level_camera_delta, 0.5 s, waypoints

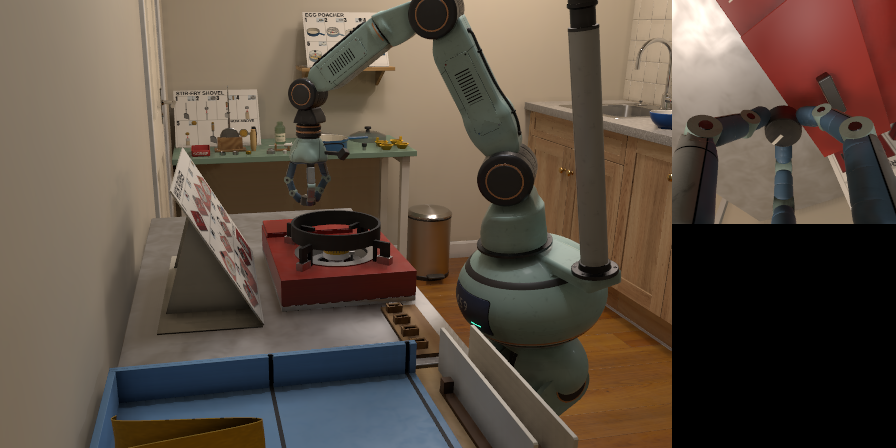R -66 404 1553, -1 100 0, -77 -1 -63, 30, tips 0 -23 145, 19 11 146, -21 12 146. Base. Camera 535, 0 29 96, 100 0 0

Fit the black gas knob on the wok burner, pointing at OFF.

R627492461500538499485t500519491i473485483m528486483 B500500500
